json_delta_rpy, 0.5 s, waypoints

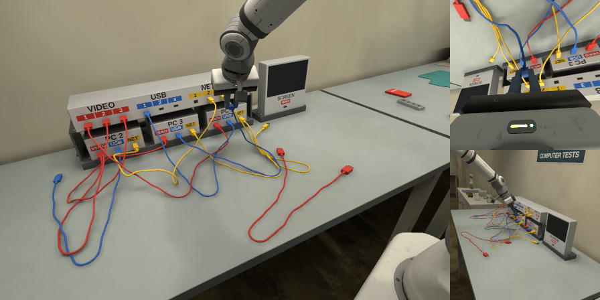R 630 -67 154, 47 -28 -84, 51 86 0, 15. Camera 141 381 412, 65 -55 -53, -67 -74 -5

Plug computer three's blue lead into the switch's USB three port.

{"arm": {"position": {"x": 35.6, "y": 109.5, "z": 7.2}, "rotation": {"roll": 0.1, "pitch": -0.3, "yaw": 13.1}, "grip": 0.00}}
